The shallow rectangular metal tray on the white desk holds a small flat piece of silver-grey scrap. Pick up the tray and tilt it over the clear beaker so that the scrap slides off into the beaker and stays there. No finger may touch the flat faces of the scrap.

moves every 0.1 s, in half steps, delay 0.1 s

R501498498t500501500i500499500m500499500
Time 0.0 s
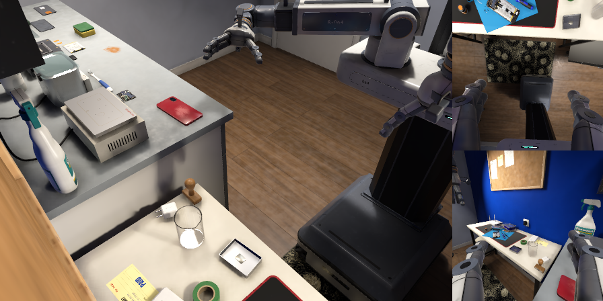C542 R501609472482506402402490518126t500425646i512574647m488574647e537603525 L585602362500600500434500575126t500575645i512426647m488426647e602551377

R499512480503502499500t500509500i500491500m500491500
R492532451507506497500t500512500i500488500m500488500 L501498498
R492546427511508495500t500511500i500489500m500489500
R494552416512508493500i500499500m500499500
R495554412513508495500t500507502i500494501m500494501
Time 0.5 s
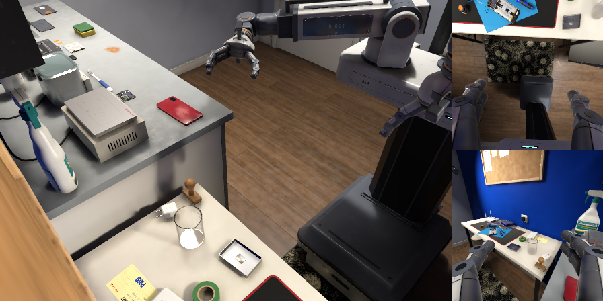C542 R500617460478512403403492521107t500438646i512561647m488561647e537606518 L585602362500600499434500575126t500575645i512426647m488426647e602551377

R493552411512510496500t500497499i500497499m500497499
R491552410513510495500t500500499i500497499m500497499
R494550409513510495500t500501499i500499499m500499499
R497548408513510495500t500514501i500491501m500491501
R502546407513510495500t500502500i500499500m500499500
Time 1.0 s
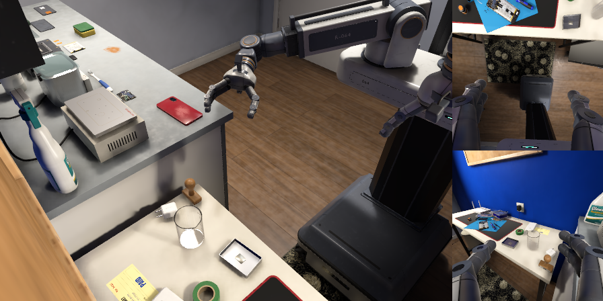C542 R498632436471524408404494529101t500440646i512558647m488558647e540612497 L585602362500600499434500575126t500575645i512426647m488426647e602551377

R510548407513510495500i500502500m500502500
R518548409513512495500
R525548410513512495500
R531548415514510493500
R537550417516512494500
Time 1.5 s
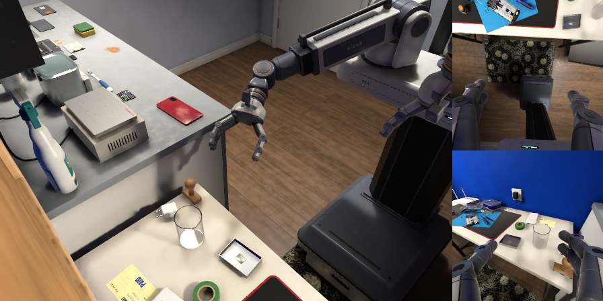C542 R502646411464537415407495537099t500441646i512558647m488558647e546617474 L585602362500600499434500575126t500575645i512426647m488426647e602551377

R544550421516514494500
R549554424518514491500
R550558430521514490500
R545560434524516490500
R535560437525520488500
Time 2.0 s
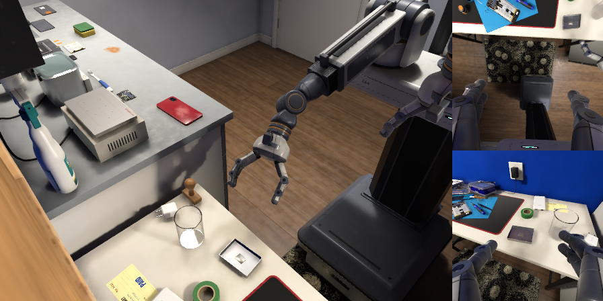C542 R514661391457554428412494548100t500441646i512558647m488558647e557621452 L585602362500600499434500575126t500575645i512426647m488426647e602551377

R522556442525520488500
R509552448524518490500
R496546456517516492500
R486540467
R486530478
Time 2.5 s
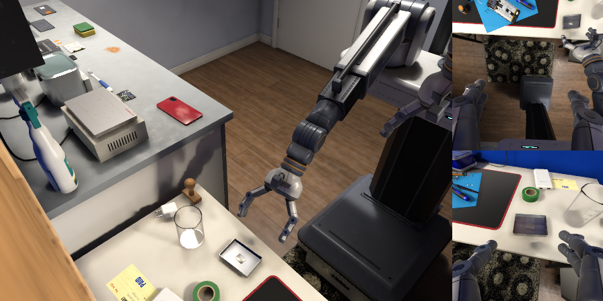C542 R518676377453570447420491560100t500441646i512558647m488558647e561626429 L585602362500600500434500575126t500575645i512426647m488426647e602551377

R491514489
R497504498
hold
hold
hold
R500498500
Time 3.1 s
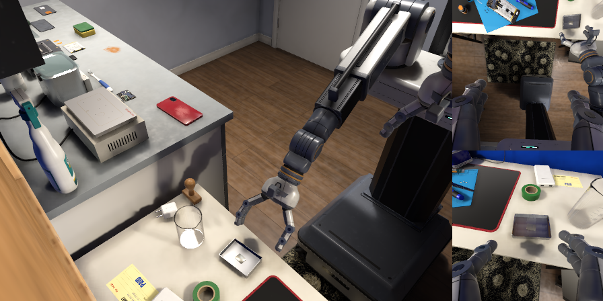C542 R516680374453570447420491560100t500441646i512558647m488558647e559629425 L585602362500600500434500575126t500575645i512426647m488426647e602551377

hold
R500496500
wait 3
R479510481
R460522463
R455530460
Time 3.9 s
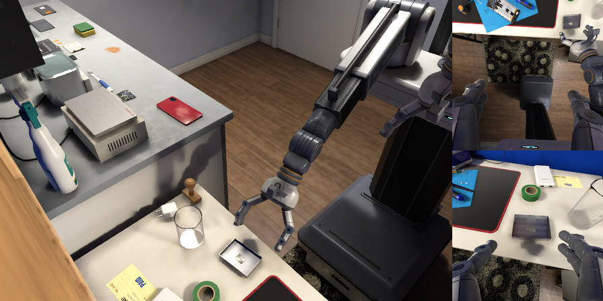C542 R514680373453570447420491560100t500441646i512558647m488558647e558630424 L585602362500600500434500575126t500575645i512426647m488426647e602551377

R460532466
R471528475
R480522484
R490510493
hold
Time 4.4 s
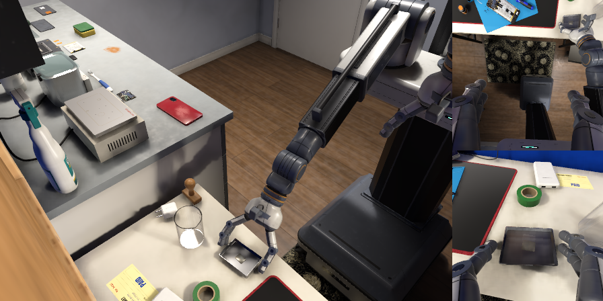C542 R505688365453570447420491560100t500441646i512558647m488558647e548637415 L585602362500600500434500575126t500575645i512426647m488426647e602551377

hold
R500498500t500505500i500496500m500496500
Rt500513500i500489500m500489500
Ri500489500m500489500
Ri500489500m500489500
Rt500496500i500499500m500498500
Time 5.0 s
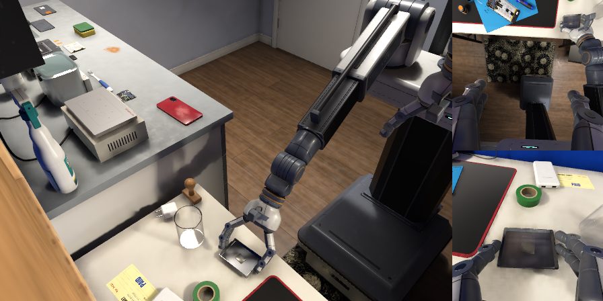C542 R504689364453570447420491560085t500449646i512550647m488552647e548637415 L585602362500600500434500575126t500575645i512426647m488426647e602551377

Rt500502500i500498500m500494500
Rt500509500i500495500m500490500
Rt500513500i500492500m500490500
Rt500514500i500489499m500485500
Rt500516499i500491499m500483500
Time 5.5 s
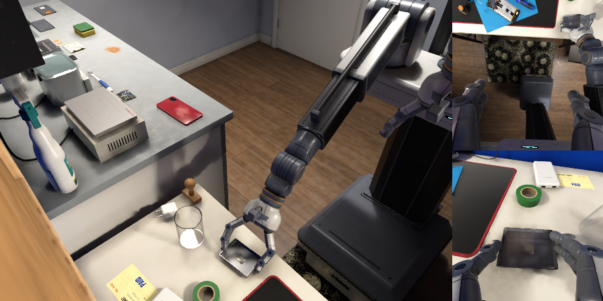C542 R504689364453570447420491560080t500449646i512542647m488551646e548637415 L585602362500600500434500575126t500575645i512426647m488426647e602551377

Rt500516499i500493499m500481499
Rt500516499i500496500m500480500
Rm500479499
R500494500
R502476501
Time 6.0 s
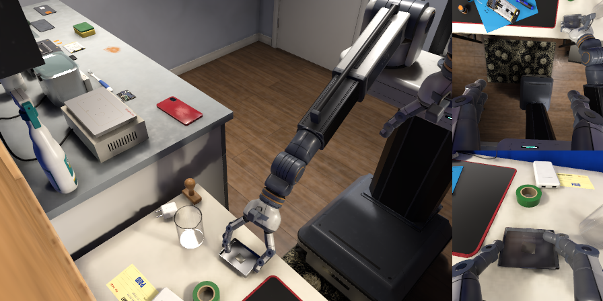C542 R504689364453570447420491560074t500451646i512532646m488552646e548637415 L585602362500600500434500575126t500575645i512426647m488426647e602551377

R502454501
R496430502
R487414508
R472412520
R457420528
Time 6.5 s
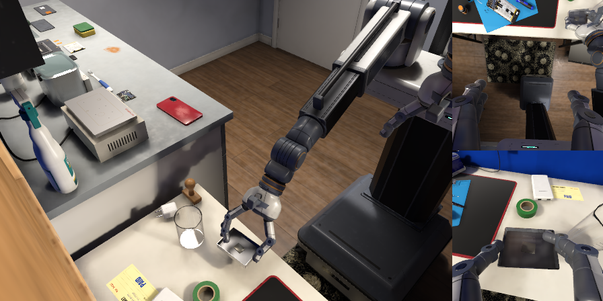C542 R503675365453570447420491560074t500451646i512532646m488552646e547626416 L585602362500600500434500575126t500575645i512426647m488426647e602551377

R439436536503496502500
R430450542509492504500
R426462544519482508500
R425472543527472514500
R428482543529468517500
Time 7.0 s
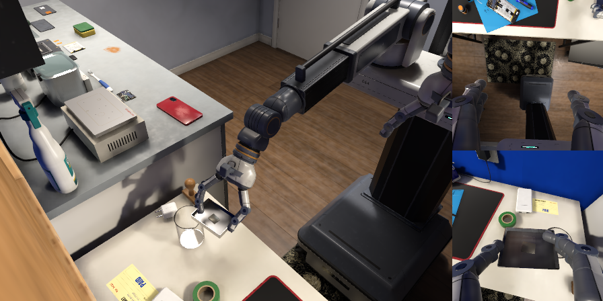C542 R487659375454573449416484553074t500451646i512532646m488552646e533611423 L585602362500600500434500575126t500575645i512426647m488426647e602551377

R433486542529468517500
R437492539528468519500
R442494536528468519500
R451496530525472517500
R464498521520476516500
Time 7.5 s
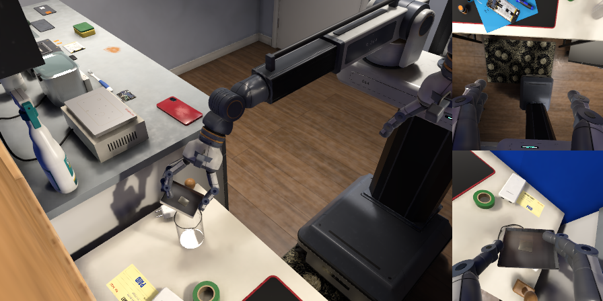C542 R469656385456578456410460519074t500451646i512532646m488552646e516607427 L585602362500600500434500575126t500575645i512426647m488426647e602551377

R479500513512484511500
R494498505507492504500
R499498502502498501500
hold
hold
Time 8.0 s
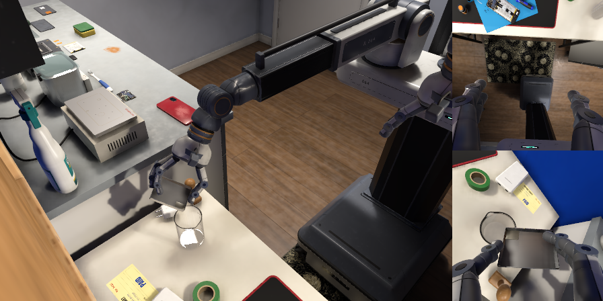C542 R463656389455579458412452502074t500451646i512532646m488552646e511606428 L585602362500600500434500575126t500575645i512426647m488426647e602551377

hold
R500494493513486509500
R500488486525470520500
R500486478531460526500
R504490476536456529500
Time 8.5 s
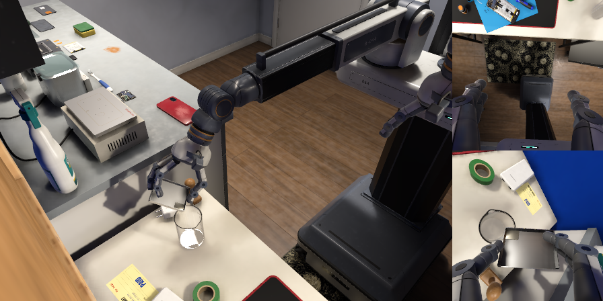C542 R463655386454579461418444484074t500451646i512532646m488552646e511605426 L585602362500600500434500575126t500575645i512426647m488426647e602551377

R508492474536454532500
R512492475535456534500
R516494477535460538500
R520498477535462541500
R525502481533468547500
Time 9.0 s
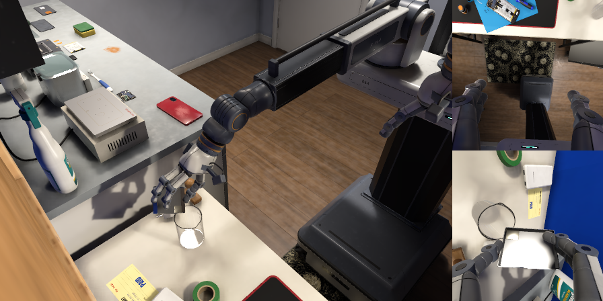C542 R466654380443575466455437437074t500451646i512532646m488552646e518606418 L585602362500600500434500575126t500575645i512426647m488426647e602551377

R527504485528476551500
R529506489523484555500
R530508491518492556500
R529508493513496555500
R525508495511498551500
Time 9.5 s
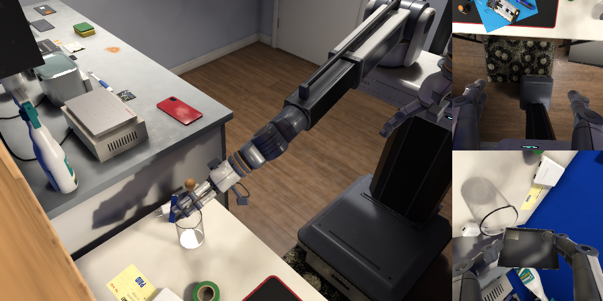C542 R473655377417548470497443418074t500451646i512532646m488552646e537619413 L585602362500600500434500575126t500575645i512426647m488426647e602551377

R519508496509498547500
R517506497507498543500
R515506496507500539500
R515508496509500537500
R514508497507498536500
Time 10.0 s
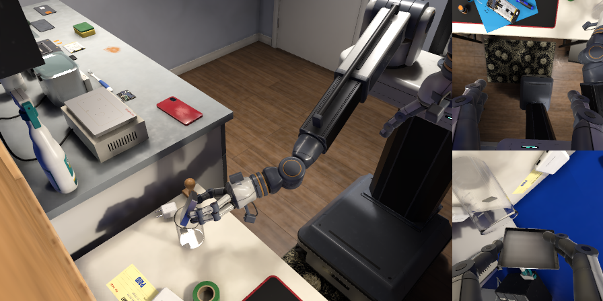C542 R477657376405514471519453414074t500451646i512532646m488552646e549638412 L585602362500600500434500575126t500575645i512426647m488426647e602551377

R511508498505498532500
R508504498504500522500
hold
R500498500501500503500
hold
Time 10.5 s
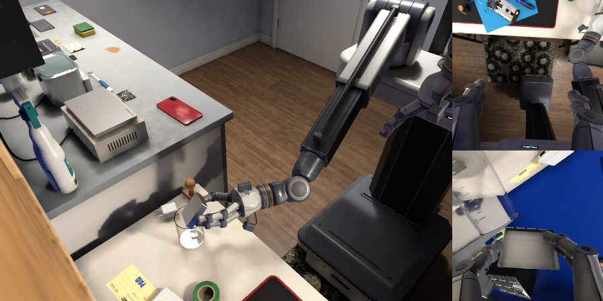C542 R479659375404496471528461412074t500451646i512532646m488552646e551650411 L585602362500600500434500575126t500575645i512426647m488426647e602551377

hold
hold
R503488499483506486500
R508478496464514471500
R512474493453518463500
R514476493449520458500
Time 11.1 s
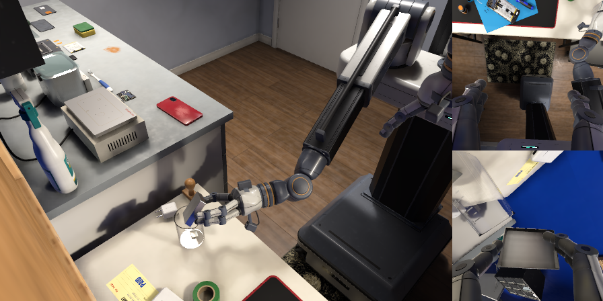C542 R480657375403503476519447417074t500451646i512532646m488552646e552646408 L585602362500600500434500575126t500575645i512426647m488426647e602551377

R517478492447520457500
R520482492447522457500
R521486490447522457500
R522490489447520457500
R523496491446520459500
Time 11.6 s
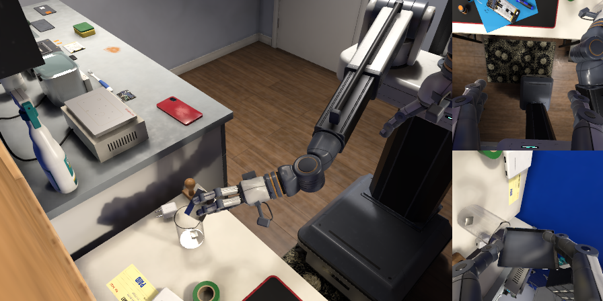C542 R485653373406532486478415453074t500451646i512532646m488552646e555627402 L585602362500600500434500575126t500575645i512426647m488426647e602551377

R523500491446520459500
R523506491447520457500
R523510491447520457500
R523514491447520457500
R523520491447520457500
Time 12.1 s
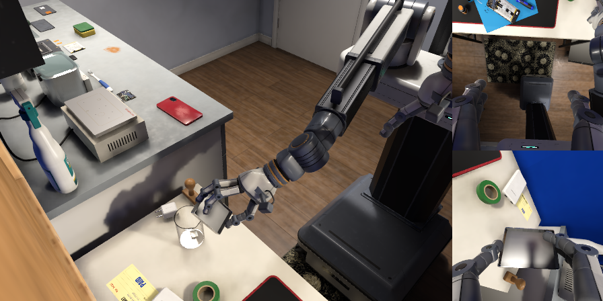C542 R492654370422559479439421504074t500451646i512532646m488552646e553615403 L585602362500600500434500575126t500575645i512426647m488426647e602551377

R523526491447520457500
R522530493447520457500
R521534495447520457500
R521540495448518460500
R523556491459514467500
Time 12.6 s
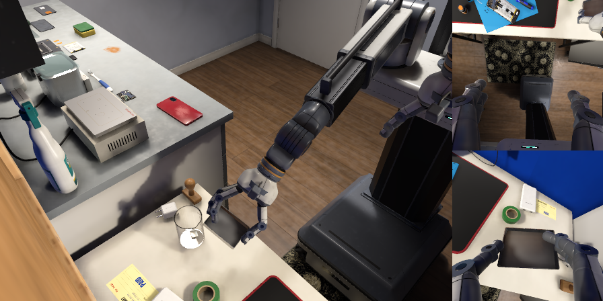C542 R498662367443572459420464548074t500451646i512532646m488552646e548615411 L585602362500600500434500575126t500575645i512426647m488426647e602551377

R526574491472510476500
R522584493486506488500
R516582494495502497500
R509566497
R506546499
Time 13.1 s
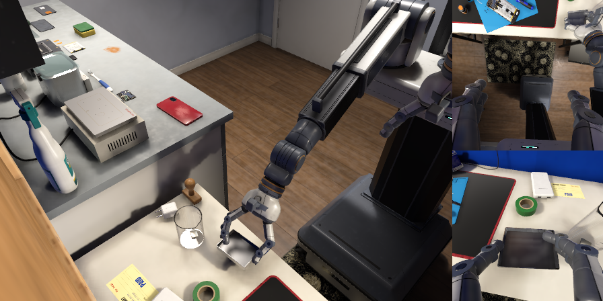C542 R504682364452570447420491560074t500451646i512532646m488552646e548632415 L585602362500600500434500575126t500575645i512426647m488426647e602551377

R503524499
R503508499
R502500501
hold
hold
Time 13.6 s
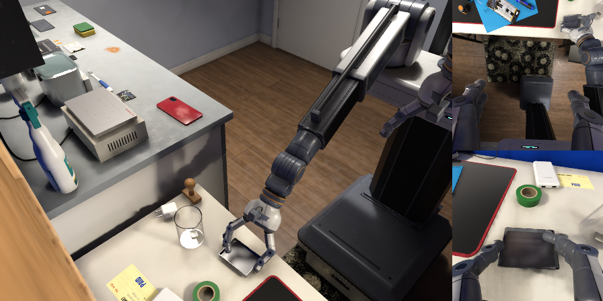C542 R504689364452570447420491560074t500451646i512532646m488552646e548637415 L585602362500600500434500575126t500575645i512426647m488426647e602551377

R500498500t500508500m500489500
Rt500499500m500500501
Rt500498500i500502500m500501500
Rt500497500i500503500m500502500
Rt500497500i500505500m500503500
Rt500493500i500513500m500507500
Rt500491500i500523501m500509500
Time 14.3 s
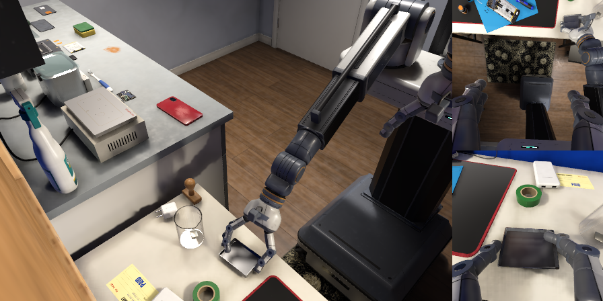C542 R504689364452570447420491560080t500448646i512534646m488555646e548637415 L585602362500600500434500575126t500575645i512426647m488426647e602551377

Rt500494500m500505500
Ri500513500m500499500
Rm500496500
Rm500496500
hold
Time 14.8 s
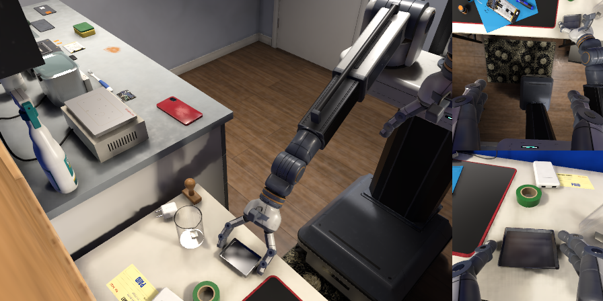C542 R504689364452570447420491560101t500441646i512557647m488560647e548637415 L585602362500600500434500575126t500575645i512426647m488426647e602551377

R507490504
R519472515
R534452525
R543436529
R546428531
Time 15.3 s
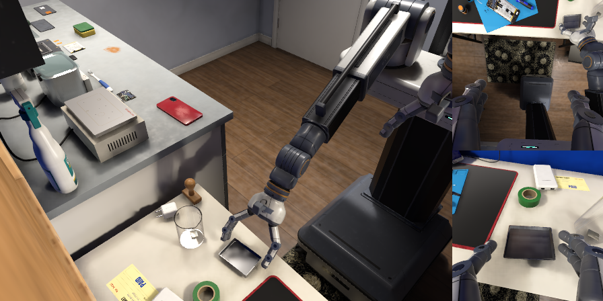C542 R508683367452570447420491560100t500441646i512558647m488558647e552633418 L585602362500600500434500575126t500575645i512426647m488426647e602551377

R542424531
R539428529
R534432525
R525448517
hold
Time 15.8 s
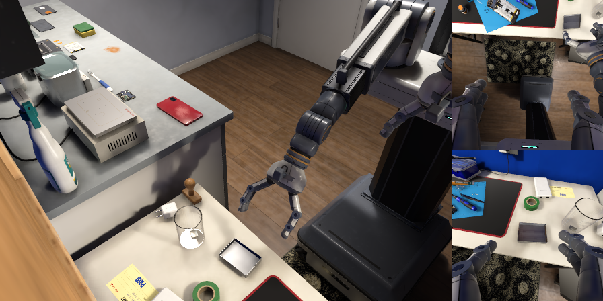C542 R519664375452570447420491560100t500441646i512558647m488558647e563616427 L585602362500600500434500575126t500575645i512426647m488426647e602551377

R502494501
hold
hold
hold
hold
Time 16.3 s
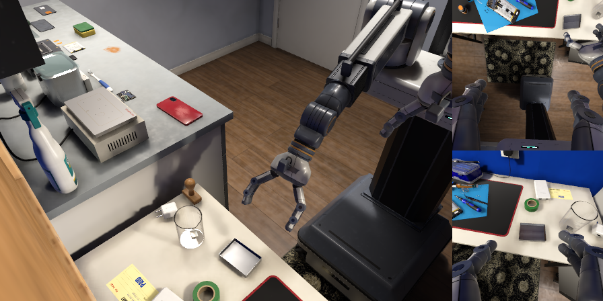C542 R521661376453570447420491560100t500441646i512558647m488558647e564614428 L585602362500600500434500575126t500575645i512426647m488426647e602551377

hold
hold
hold
hold
hold
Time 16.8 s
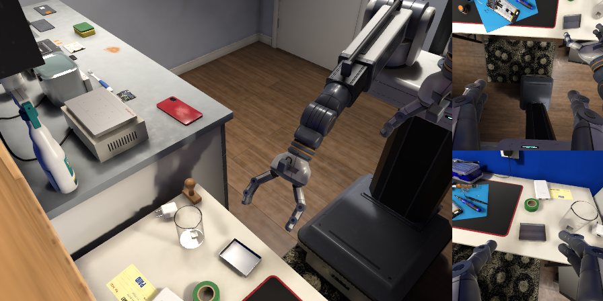C542 R521661376453570447420491560100t500441646i512558647m488558647e564614428 L585602362500600500434500575126t500575645i512426647m488426647e602551377

done
